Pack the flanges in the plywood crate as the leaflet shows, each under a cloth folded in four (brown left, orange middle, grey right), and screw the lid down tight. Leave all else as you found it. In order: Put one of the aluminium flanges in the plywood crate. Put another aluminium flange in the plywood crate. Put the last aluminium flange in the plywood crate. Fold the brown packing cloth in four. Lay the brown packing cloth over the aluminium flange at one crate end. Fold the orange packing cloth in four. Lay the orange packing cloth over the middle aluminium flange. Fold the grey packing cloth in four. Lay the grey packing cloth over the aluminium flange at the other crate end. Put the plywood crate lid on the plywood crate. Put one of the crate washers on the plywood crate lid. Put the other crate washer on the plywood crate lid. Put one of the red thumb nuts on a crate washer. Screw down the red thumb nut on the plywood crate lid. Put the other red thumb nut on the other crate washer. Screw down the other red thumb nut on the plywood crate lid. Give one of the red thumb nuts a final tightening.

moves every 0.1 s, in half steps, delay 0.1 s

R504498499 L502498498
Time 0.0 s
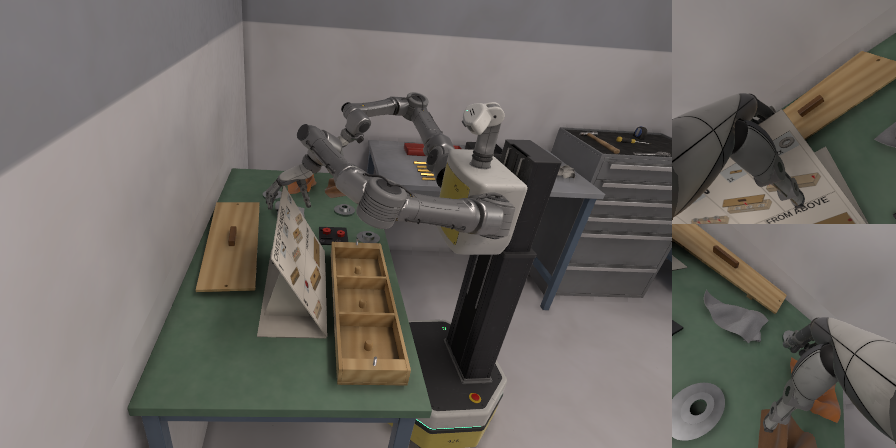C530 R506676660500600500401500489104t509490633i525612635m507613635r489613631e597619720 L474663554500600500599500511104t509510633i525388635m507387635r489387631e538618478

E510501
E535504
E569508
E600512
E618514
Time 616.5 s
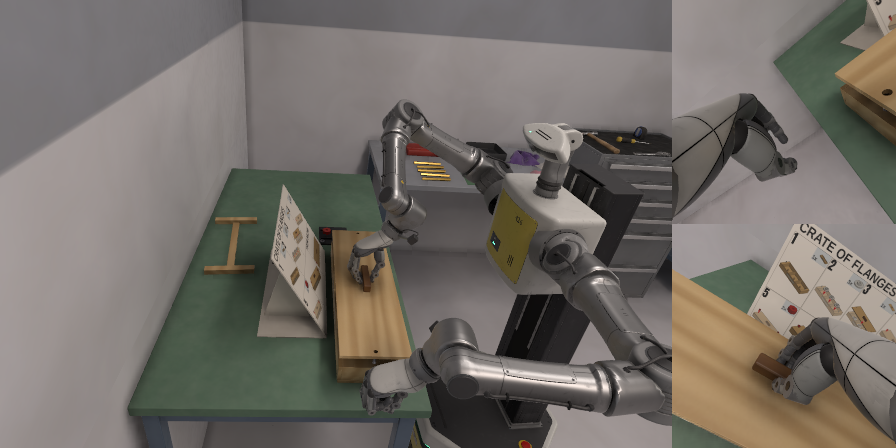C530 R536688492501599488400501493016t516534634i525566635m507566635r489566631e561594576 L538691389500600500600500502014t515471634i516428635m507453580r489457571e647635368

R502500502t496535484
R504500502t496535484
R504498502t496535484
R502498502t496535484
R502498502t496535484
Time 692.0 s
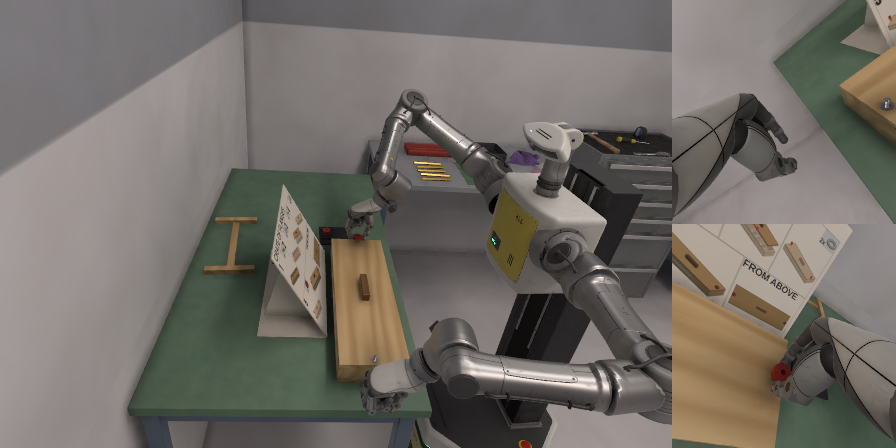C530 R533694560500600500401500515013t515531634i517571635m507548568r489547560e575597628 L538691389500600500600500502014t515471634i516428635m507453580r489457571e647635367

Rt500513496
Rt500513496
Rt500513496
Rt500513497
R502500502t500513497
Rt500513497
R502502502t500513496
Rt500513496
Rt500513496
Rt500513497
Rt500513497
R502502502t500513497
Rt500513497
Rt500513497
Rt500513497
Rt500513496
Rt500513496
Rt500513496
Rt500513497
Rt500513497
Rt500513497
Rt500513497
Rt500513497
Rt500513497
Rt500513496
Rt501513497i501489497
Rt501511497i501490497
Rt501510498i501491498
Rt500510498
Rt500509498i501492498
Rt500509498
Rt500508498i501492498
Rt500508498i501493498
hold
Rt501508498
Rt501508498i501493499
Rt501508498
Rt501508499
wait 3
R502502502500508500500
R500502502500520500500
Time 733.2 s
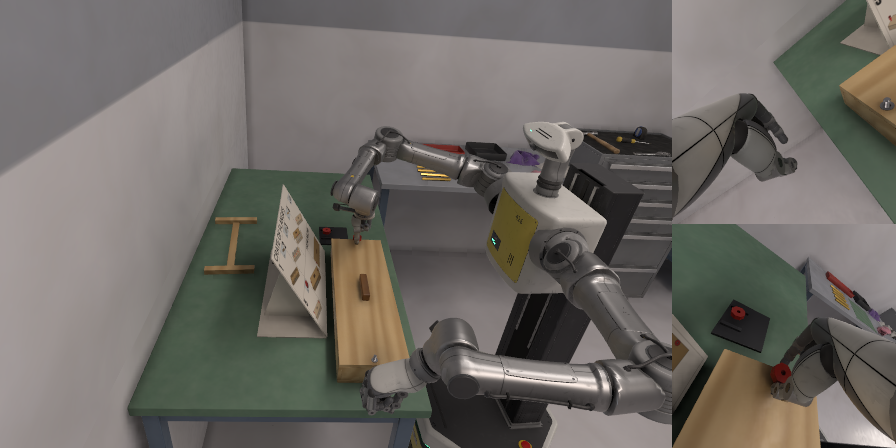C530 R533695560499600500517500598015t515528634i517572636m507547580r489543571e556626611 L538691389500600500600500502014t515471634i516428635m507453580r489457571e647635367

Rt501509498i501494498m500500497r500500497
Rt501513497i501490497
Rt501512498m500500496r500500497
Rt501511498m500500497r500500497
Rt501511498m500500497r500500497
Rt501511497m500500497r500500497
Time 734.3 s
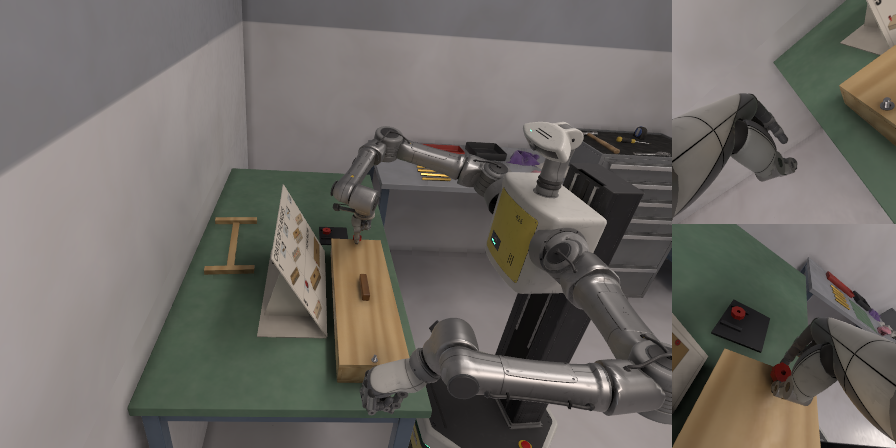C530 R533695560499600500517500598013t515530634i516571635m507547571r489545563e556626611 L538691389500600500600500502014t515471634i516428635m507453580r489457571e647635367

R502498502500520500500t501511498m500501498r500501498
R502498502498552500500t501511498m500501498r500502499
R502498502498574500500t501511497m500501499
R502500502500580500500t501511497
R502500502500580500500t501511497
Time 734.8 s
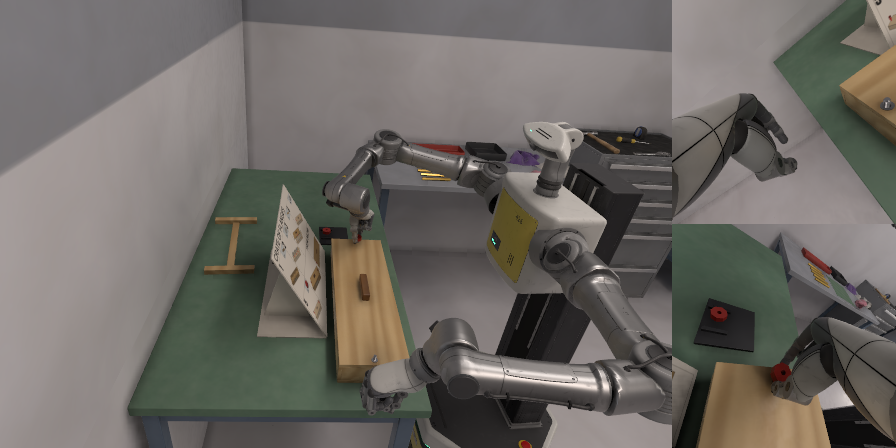C530 R533695560499600500555500584013t515530634i516571635m507548568r489547560e555631611 L538691389500600500600500502014t515471634i516428635m507453580r489457571e647635367

R502498502500580500500t501511497
R502500502498580500500t501510498
R502500502498578500500t501510498
R502500502498580500500t501510498
R502498502500580500500t501511497
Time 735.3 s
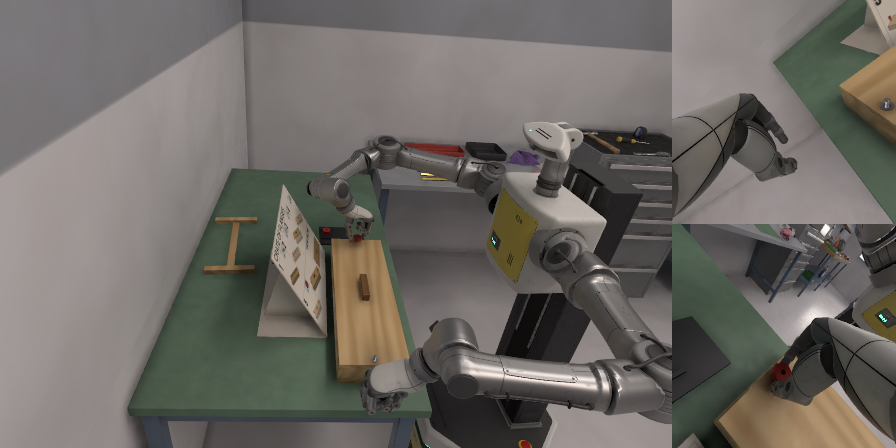C530 R533695560500600501597500524013t515530634i516571635m507548568r489547560e558637618 L538691389500600500600500502014t515471634i516428635m507453580r489457571e647635367

R502500502498580500500t501511497
R502500502498580502500t501511497
R502498502498578502500t501510497
R502500502498578500500t501510498
R502500504498580500500t501511498
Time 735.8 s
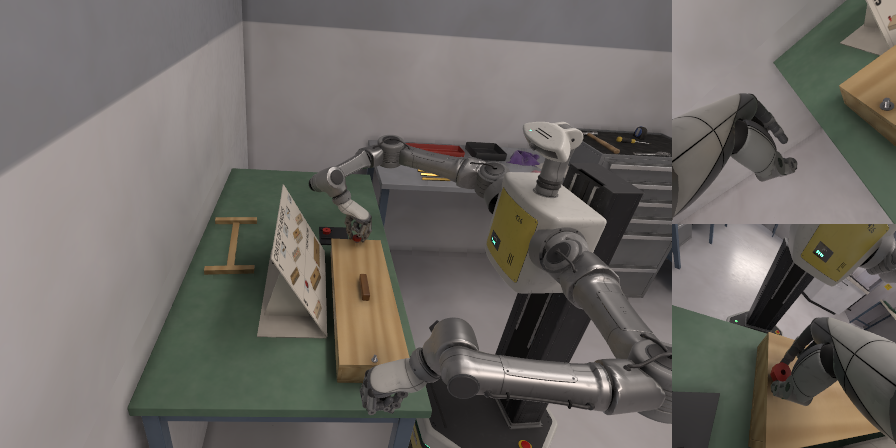C530 R533695560500600502588501452013t515530634i516571635m507548568r489547560e565639632 L538691389500600500600500502014t515471634i516428635m507453580r489457571e647635367

R502498504498580502500t501511498
R502498502498580502500t501510497
R502500502498580502500t501510497
R502500502498580502500t501511497
R502498502498580502500t501511498
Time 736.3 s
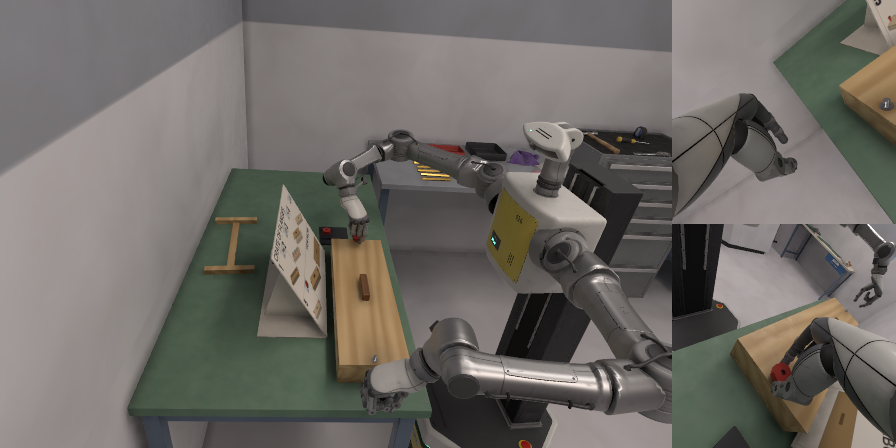C530 R533695560501600502531501405013t515530634i516571635m507548568r489547560e578636647 L538690389500600500600500502014t515471634i516428635m507453580r489457571e647635367

R502498502498578502500t501511498
R502498502498558502500t501511498
R502498502498526502500t501511497
Rt501511497
Rt501511497
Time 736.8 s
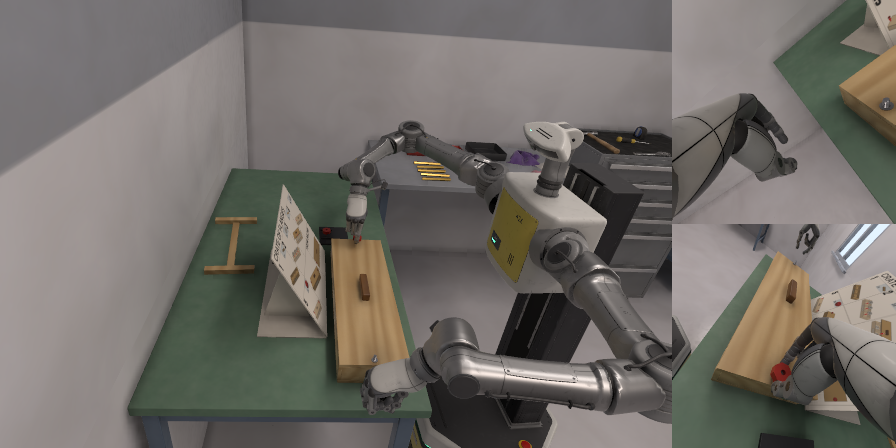C530 R533695560501600501483501402013t515531634i516571635m507548568r489547560e584632653 L538691389500600500600500502014t515471634i516428635m507453580r489457571e647635367

R502498502500500500500t500510497i501491498
Rt500505499i500496499
Rt500499500i500499500
Ri500501500
Rt500499500
Rt500499500i500501500
Rt500498500i500501500
Rt499497500i500503500
hold
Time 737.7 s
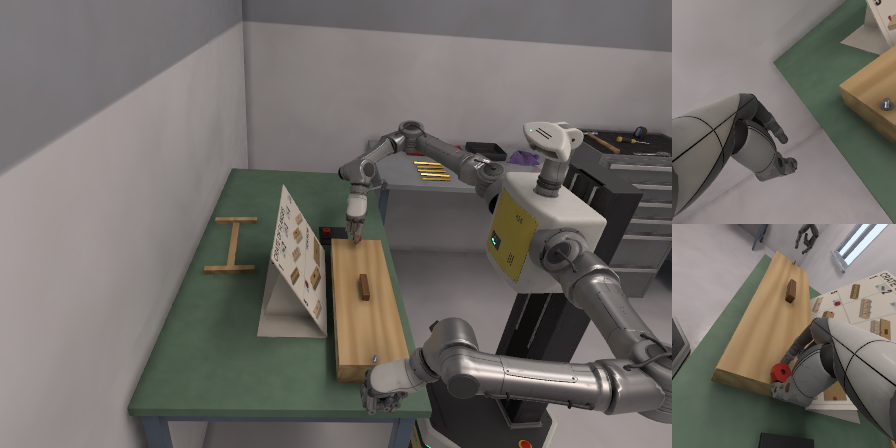C530 R533695560501600501483501402018t515527634i516575635m507548568r489547560e584632653 L538691389500600500600500502014t515471634i516428635m507453580r489457571e647635367

Rt499497500m500499503r500499503
Ri501500500m500499507r500499505
Rt500499500i500499500m500498508r500499506
Ri500499500m500499508r500499506
Ri499500500m500500505r500499505
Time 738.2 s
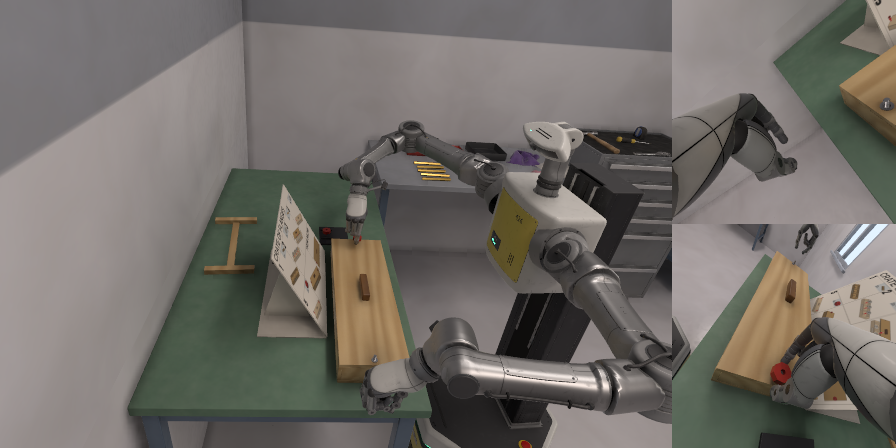C530 R533695560501600501483501402020t514525634i516576635m507546576r489546567e584632653 L538691389500600500600500502014t515471634i516428635m507453580r489457571e647635367

Rr500498504
Rm500501502r500498503
hold
R502500500500484500500
R502500500500458500500
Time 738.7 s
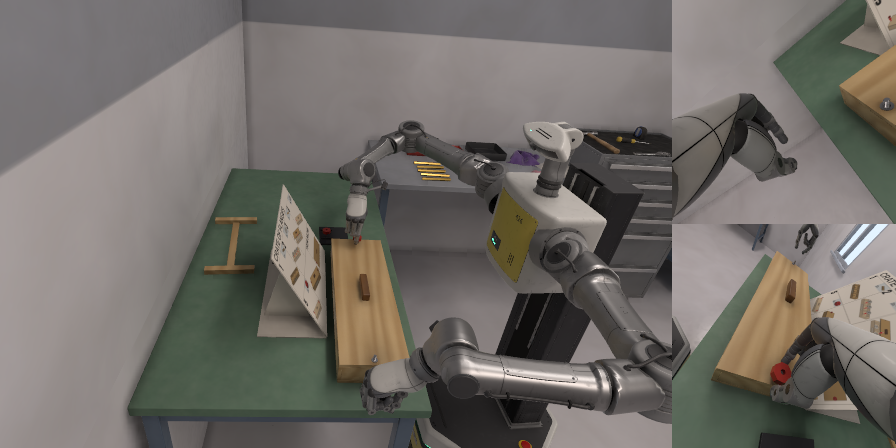C530 R533695560501600501487501401021t514525634i516576635m507547580r489543571e584632652 L538690389500600500600500502014t515471634i516428635m507453580r489457571e647635367

R502500500500442500500
R502498500500438500500
R502498500500438500500
R502498500500438500500
R502500502502438500500
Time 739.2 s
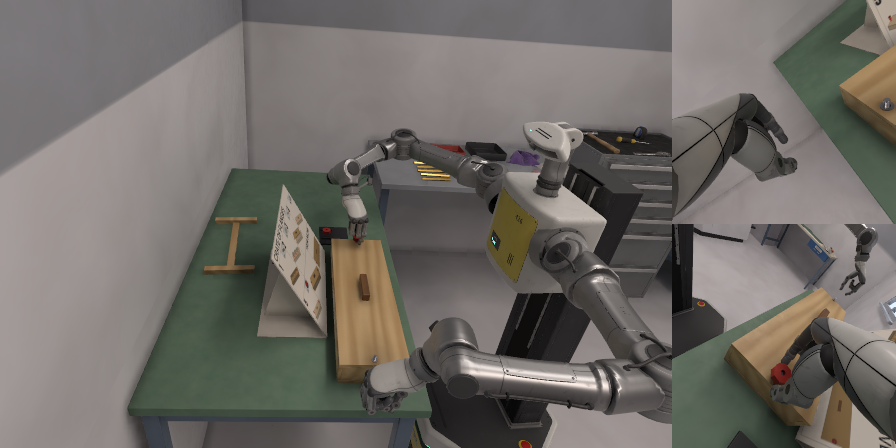C530 R533695560500600500542500409021t514525634i516576635m507547580r489543571e575639645 L538691389500600500600500502014t515471634i516428635m507453580r489457571e647635367

R502500502502438500500
R502498500502438500500
R502498500502438500500
R504500500502438500500
R502500502504438500500
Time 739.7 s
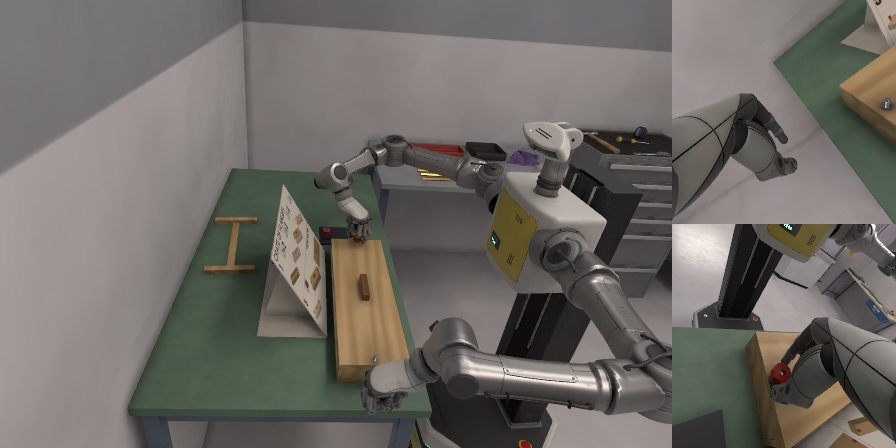C530 R533695560500600500585500447021t514525634i516576635m507547580r489543571e566641633 L538691389500600500600500502014t515471634i516428635m507453580r489457571e647635367

R502498502504438500500
R502498502502438500500
R502498502502438500500
R502498502502436500500
R502498502502436502500
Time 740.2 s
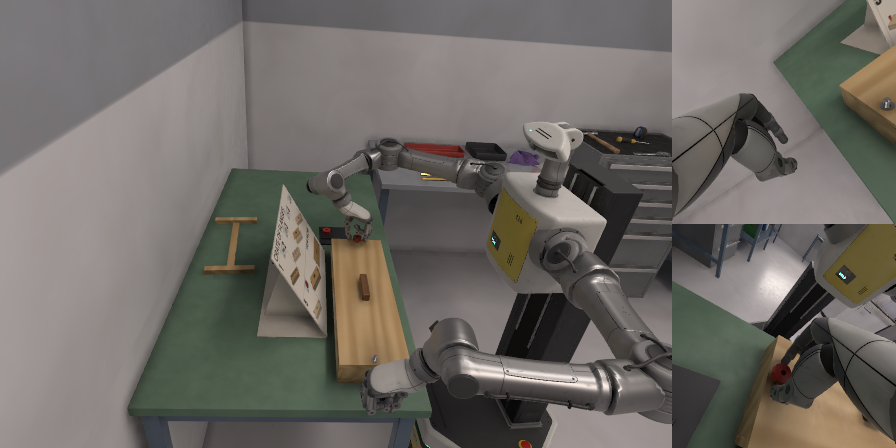C530 R533695560500600500600500502021t514525634i516576635m507547580r489543571e559640621 L538691389500600500600500502014t515471634i516428635m507453580r489457571e647635367

R502498502502438502500
R502498502504438502500
R502498502504438500500
R500498500502438500500
R500498502502438502500
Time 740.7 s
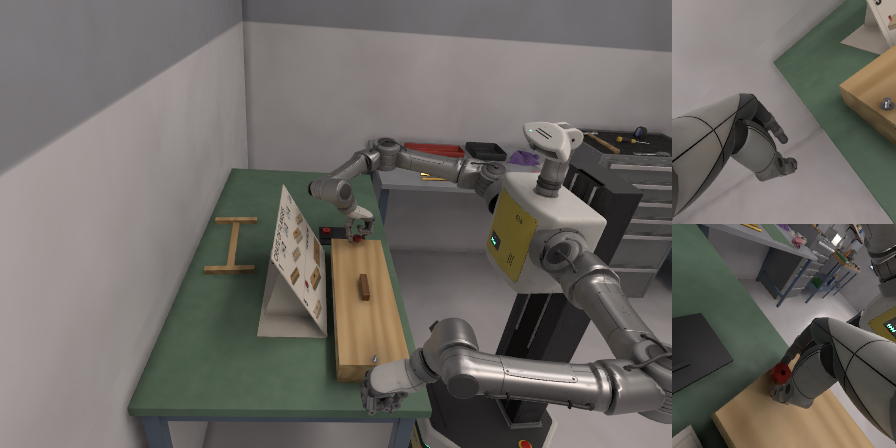C530 R533695560500600500582501557021t514525634i516576635m507547580r489543571e556636613 L538691389500600500600500502014t515471634i516428635m507453580r489457571e647635367

R502498502502438502500
R504498502500438500500
R502498502500438500500
R502498504502438502500
R502498504502438502500
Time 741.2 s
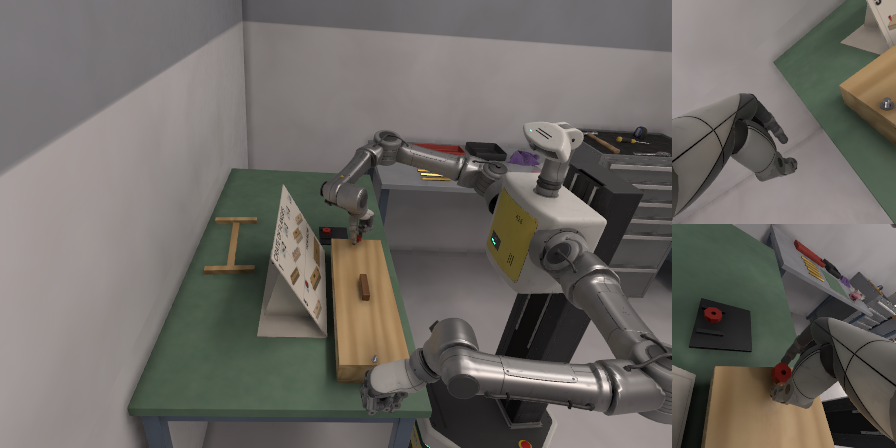C530 R533695560499600500537501593021t514525634i516576635m507547580r489543571e556629611 L538691389500600500600500502014t515471634i516428635m507453580r489457571e647635367

R502498502500454500500
R502498500500480500500
hold
hold
hold
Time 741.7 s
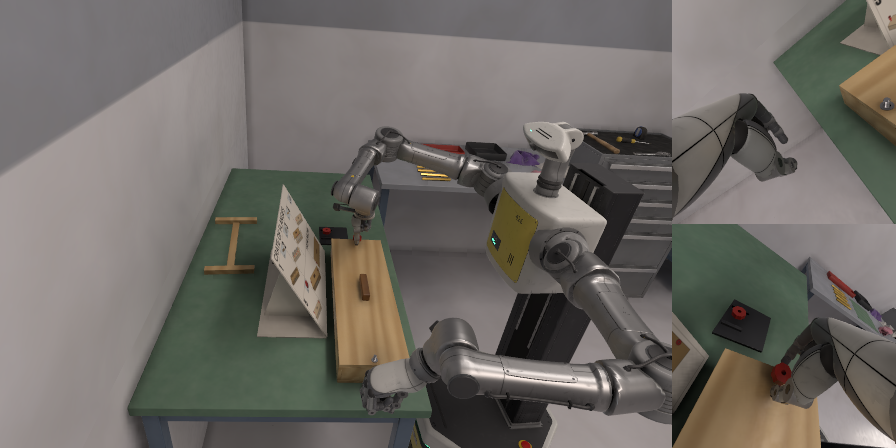C530 R533695560499600500517500599021t514525634i516576635m507547580r489543571e556627611 L538691389500600500600500502014t515471634i516428635m507453580r489457571e647635367

hold
R502498504
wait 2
Rt500501500
Rt501504500i501496500
Rt501505500i500495500
Rt501505500
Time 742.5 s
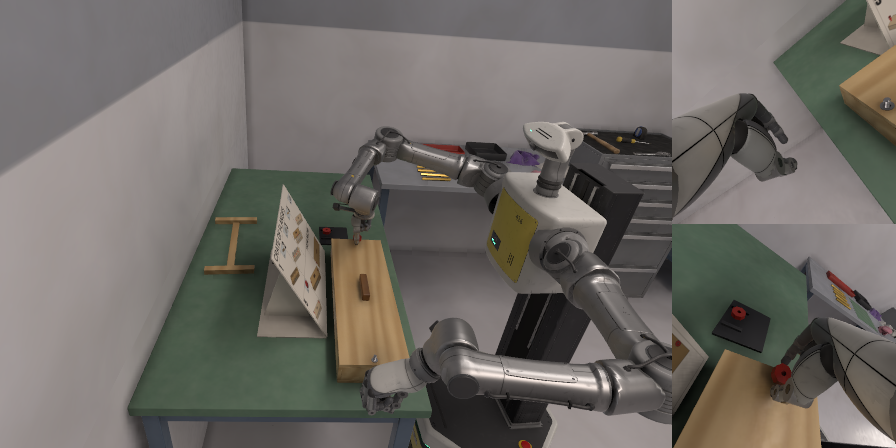C530 R533695560499600500517500598017t515527634i516575635m507547580r489543571e556627612 L538691389500600500600500502014t515471634i516428635m507453580r489457571e647635367

Rt500499500i500495500
Rt500499500i500495500
Rt500503499i500498499
Rt501508498i501494498m500500499r500501499
Rt501512497i502491497m500500496r500500497
Rt501513497i502489497r500500497
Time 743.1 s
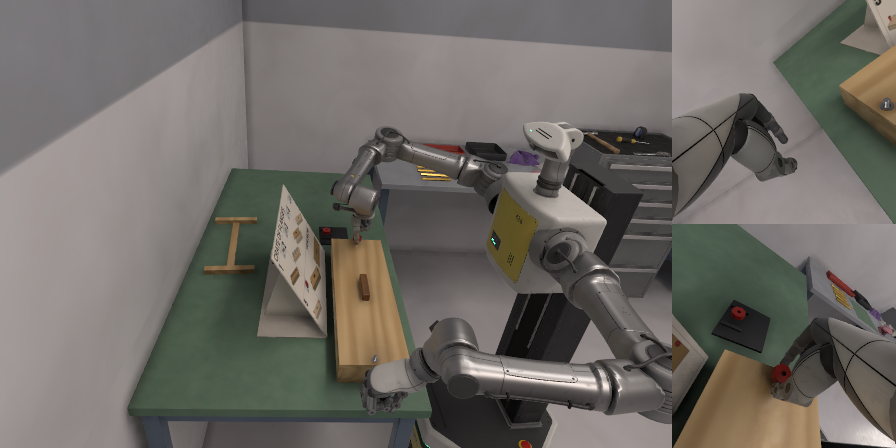C530 R533695560499600500517500598013t515529634i517571635m507547579r489544570e556627612 L538691389500600500600500502014t515471634i516428635m507453580r489457571e647635367

Rt501512497m500500497r500500497
R502498502t501511498m500500497r500500497
Rt501511498m500500497r500500497
Rt501511498m500500497r500500497
Rt501511497m500500497r500501497
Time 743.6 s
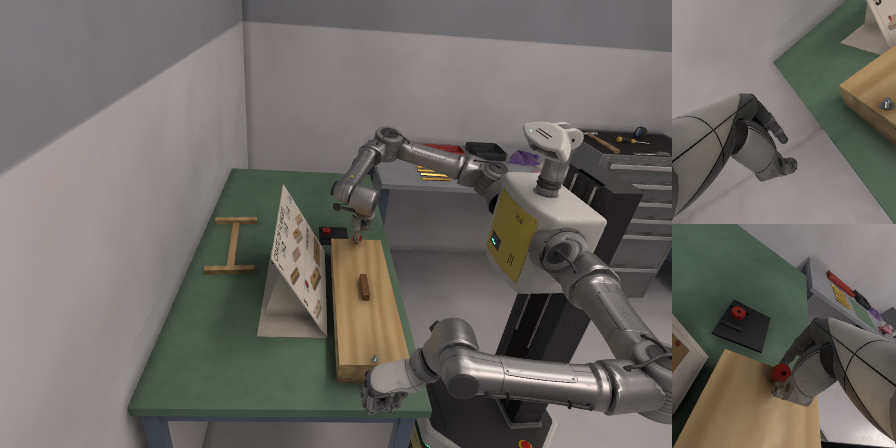C530 R533695560499600500517500598013t515530634i517571635m507547573r489543565e556627612 L538691389500600500600500502014t515471634i516428635m507453580r489457571e647635367

Rt501511497m500500497r500501497
hold
Rt501511497m500500497r500501498
Rt501511497m500501497
Rt501511497r500501498
Rt501511497r499501499
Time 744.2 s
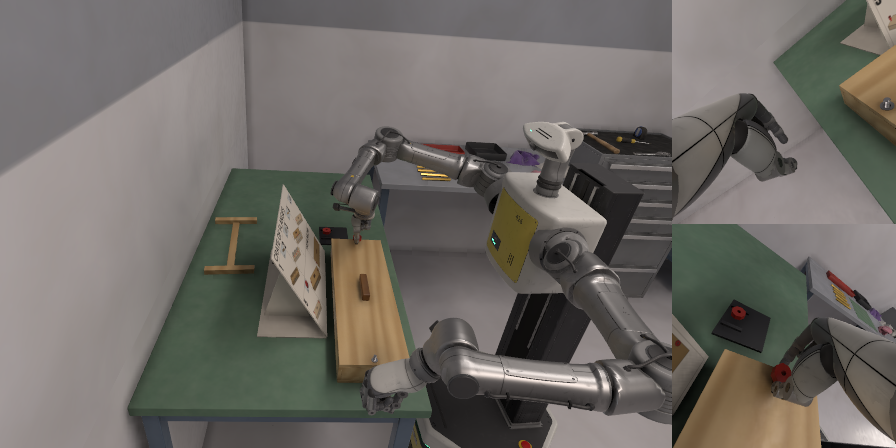C530 R533695560499600500517500598013t515530634i517571635m507548568r489545561e556627612 L538691389500600500600500502014t515471634i516428635m507453580r489457571e647635367

Rt501511497
R502498502500508500500t501511498
R502498502500536500500t501511498r500501500
R502498502498564500500t501511498
R502500502498578500500t501512497
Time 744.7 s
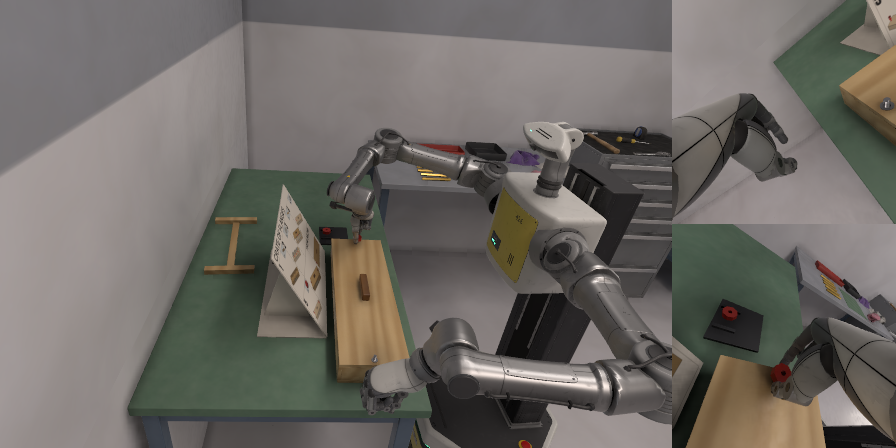C530 R533695560499600500542501591013t515530634i517571635m507548568r489547560e555629611 L538691389500600500600500502014t515471634i516428635m507453580r489457571e647635367

R502500502500580500500t501511497
R502498502500580500500
R502498502500580500500
R502500502498580500500
R504500502498580500500
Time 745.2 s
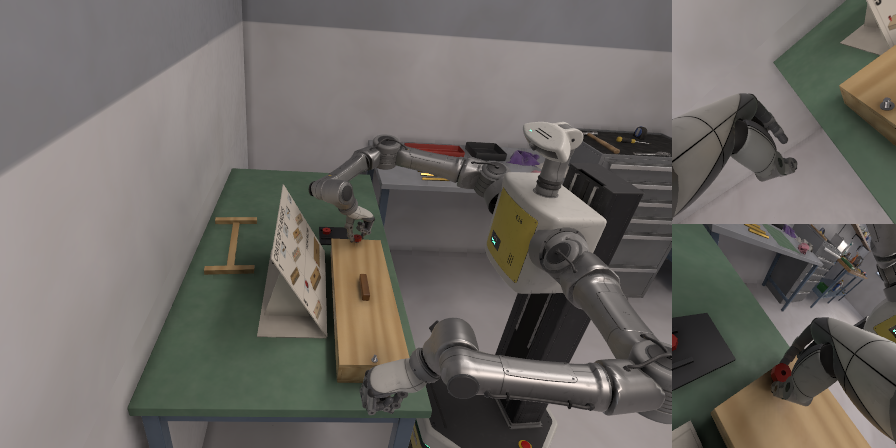C530 R533695560499600501592500538013t515530634i517571635m507548568r489547560e556636615 L538691389500600500600500502014t515471634i516428635m507453580r489457571e647635367

R502498502498580502500
R502498502498580500500
R502498502498580500500
R502500502498578500500
R502500502498580502500
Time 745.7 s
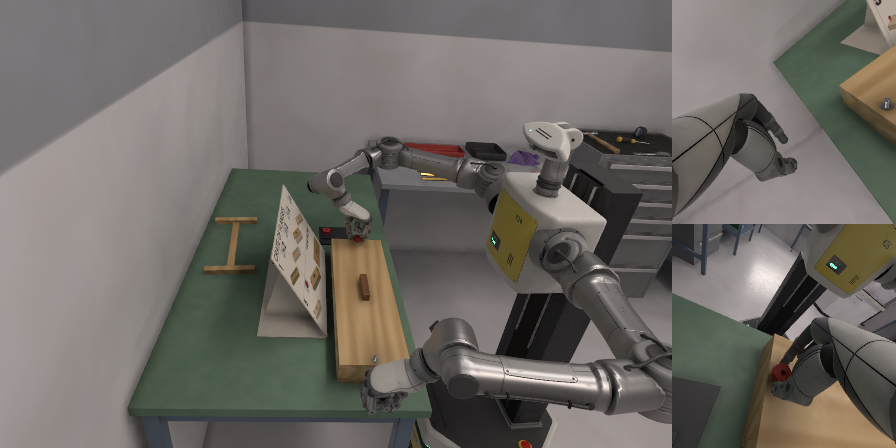C530 R533695560500600502594501465013t515530634i517571635m507548568r489547560e562640627 L538691389500600500600500502014t515471634i516428635m507453580r489457571e647635367

R502498502498580502500
R502498502498580502500
R502500502498580502500
R502498502498580502500
R502498502496580502500
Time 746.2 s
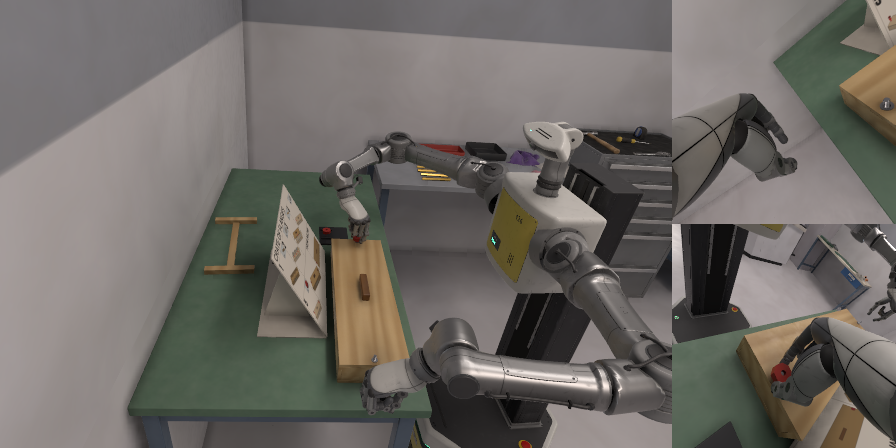C530 R533695560501600502545502411013t515530634i517571635m507548568r489547560e574639643 L538691389500600500600500502014t515471634i516428635m507453580r489457571e647635367

R502500502496580502500
R502498502498580502500
R502498502498572502500
R502498502498542502500
R502498502
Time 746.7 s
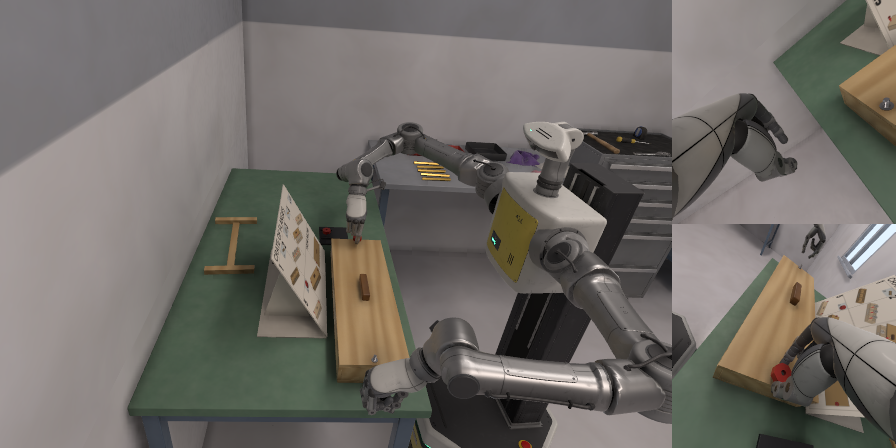C530 R533695560501600501483501401013t515530634i517571635m507548568r489547560e584633653 L538690389500600500600500502014t515471634i516428635m507453580r489457571e647635367

R502498502500502502500
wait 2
R502498502500500500500t501508498i501493498
Rt500502500i500498500
Rt500499500i500501500
hold
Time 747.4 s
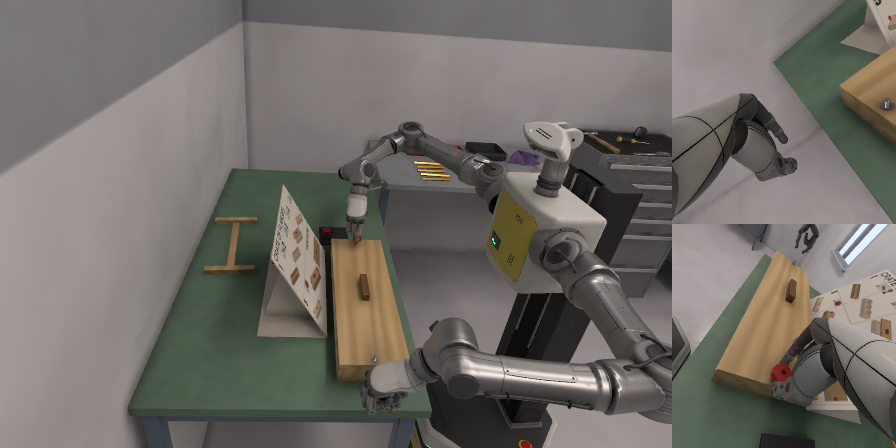C530 R533695560501600501482501402016t515529634i517573635m507548568r489547560e584632653 L538691389500600500600500502014t515471634i516428635m507453580r489457571e647635367

Rt500499500
Rt500499500i500501500
Rt500497500i500502500
Ri500503500
Ri500502500m500499502r500499502
Rt500499500m500499506r500498505
Rm500498508r500499506
Rm499499508r500499506
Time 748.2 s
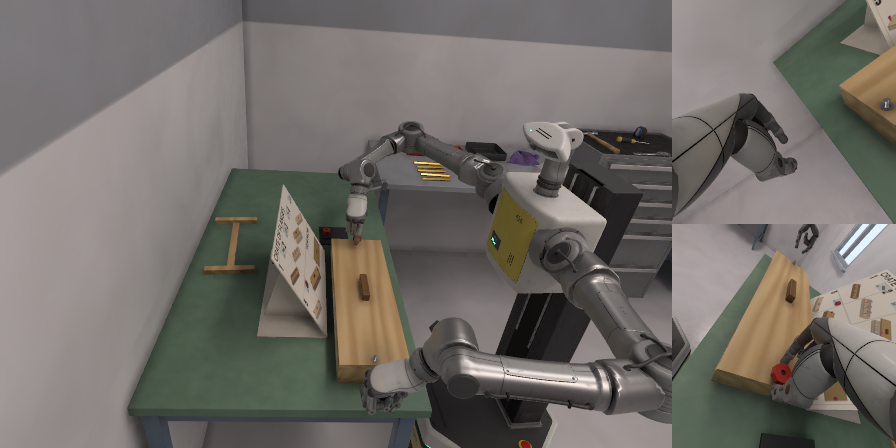C530 R533695560501600501482501402019t514526634i517576635m507547572r489545564e584632653 L538691389500600500600500502014t515471634i516428635m507453580r489457571e647635367

Rm499500506r500499505
Ri499501500r501498504
hold
R502498500500494500500m500501502
R502500500500472500500r500500501
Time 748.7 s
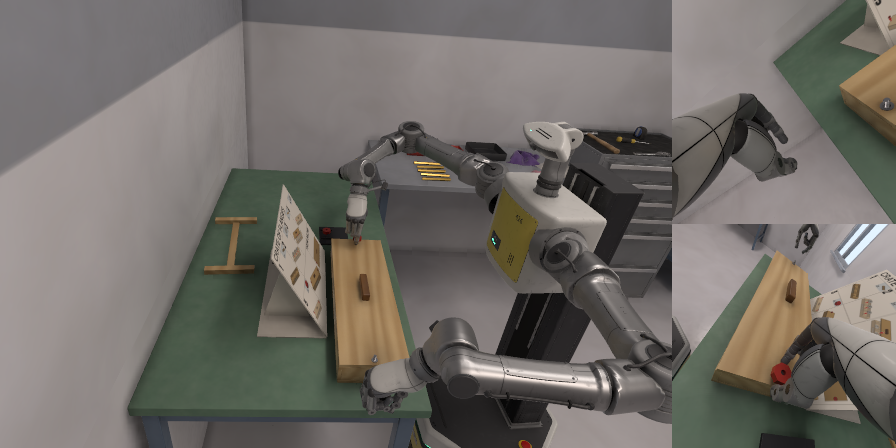C530 R533695560501600501483501401020t514525634i516577635m506547579r490543571e584632653 L538691389500600500600500502014t515471634i516428635m507453580r489457571e647635367

R502500502500450500500m500500501
R500498500500440500500
R502498500500438500500
R502498500500438500500
R502500500502438500500
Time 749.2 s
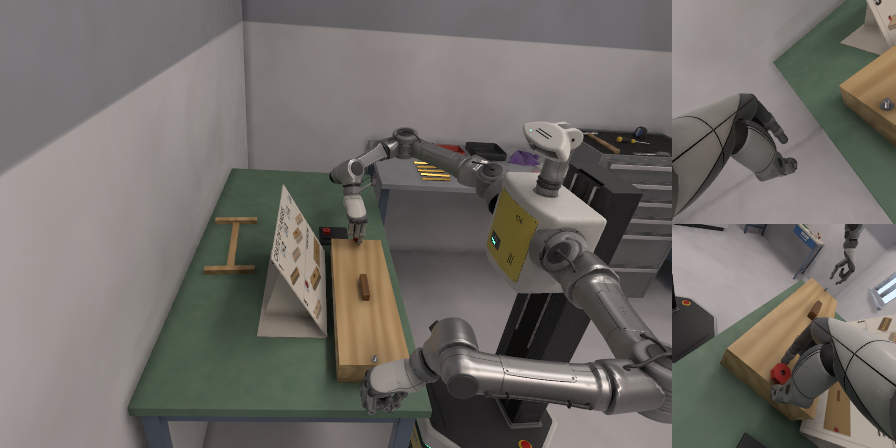C530 R533695560500600501531501405020t514525634i516577635m507547580r489543571e576639646 L538691389500600500600500502014t515471634i516428635m507453580r489457571e647635367

R502498500502438500500
R502498500502436500500
R502498500502438500500
R502498500502438500500
R502500500502438500500
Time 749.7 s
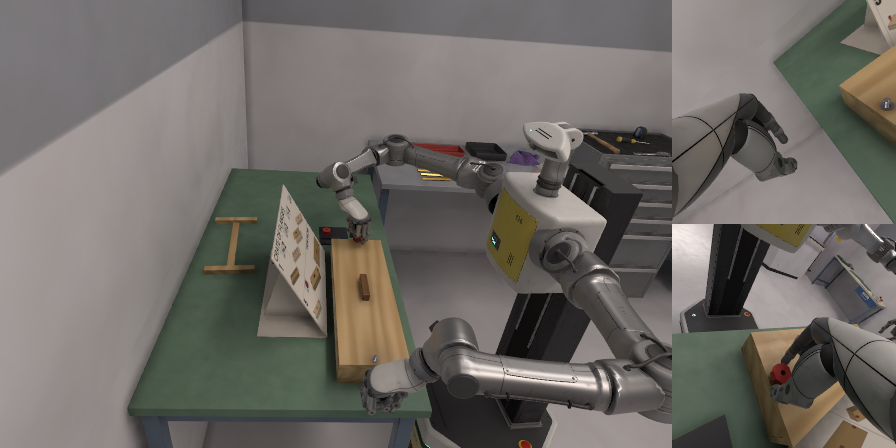C530 R533695560499600500578501437020t514525634i516577635m507547580r489543571e566641634 L538691389500600500600500502014t515471634i516428635m507453580r489457571e647635367

R502498500502438500500
R502498502502438500500
R502498502502438500500
R502498502504438500500
R500500502504438500500
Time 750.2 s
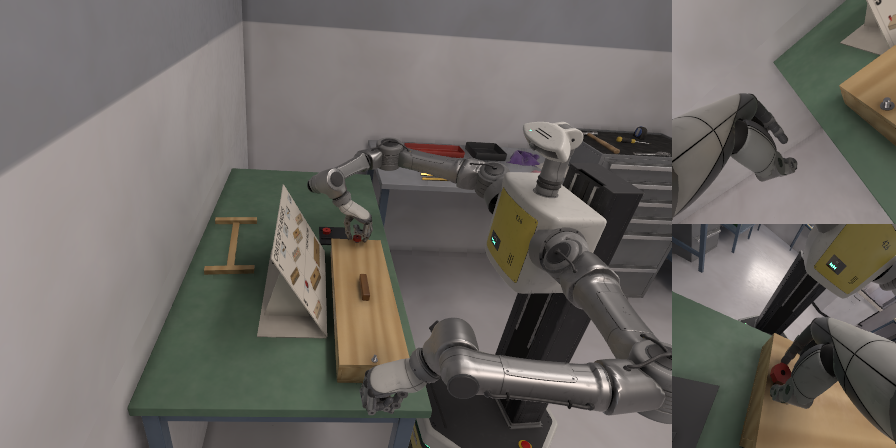C530 R533695560499600500600501490020t514525634i516577635m507547580r489543571e559640622 L538691389500600500600500502014t515471634i516428635m507453580r489457571e647635367

R500498502502438500500
R502498502502438502500
R502498502502436502500
R504498502502436502500
R502498502502438502500
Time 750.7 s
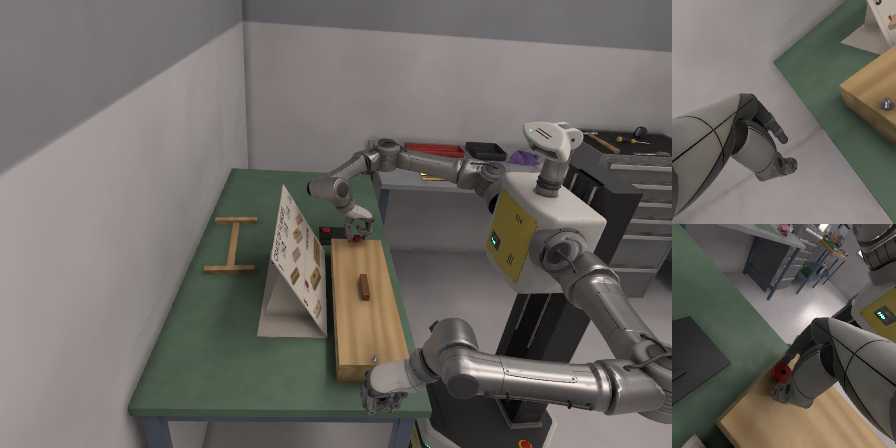C530 R533695560499600500588501547020t514525634i516577635m507547580r489543571e556637614 L538691389500600500600500502014t515471634i516428635m507453580r489457571e647635367

R502498502502438500500
R502498502502438500500
R502498502500438502500
R502498502500438502500
R502498502502440500500
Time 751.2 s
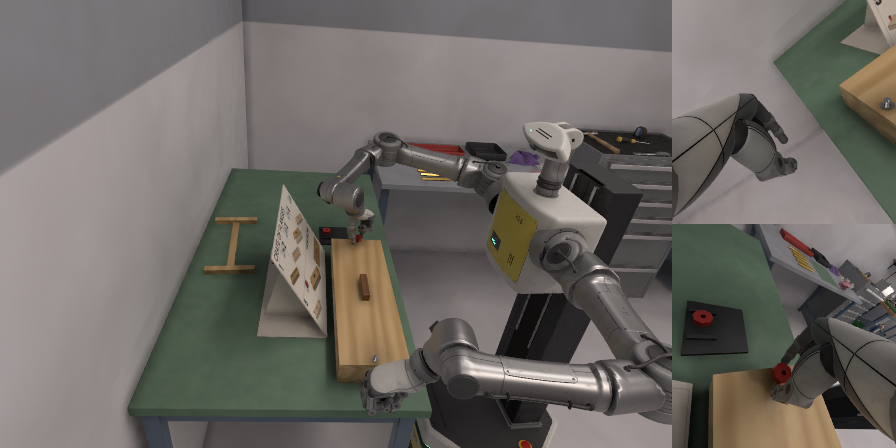C530 R533695560499600499547501588020t514525634i516577635m507547580r489543571e556629611 L538691389500600500600500502014t515471634i516428635m507453580r489457571e647635367

R502498500502446500500
R502498500500466500500
hold
hold
hold
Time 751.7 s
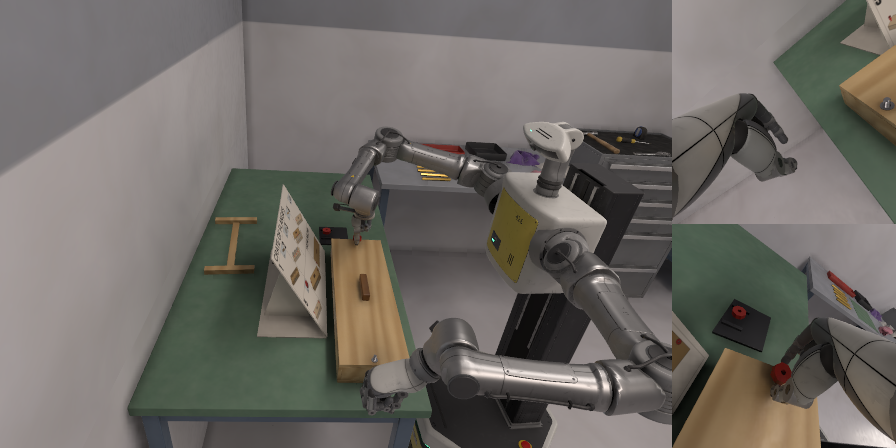C530 R533695560499600500517501599020t514525634i516577635m507547580r489543571e556627611 L538691389500600500600500502014t515471634i516428635m507453580r489457571e647635367

hold
R504498504
hold
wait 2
Rt500503500i500496500
Rt501504500i500495500
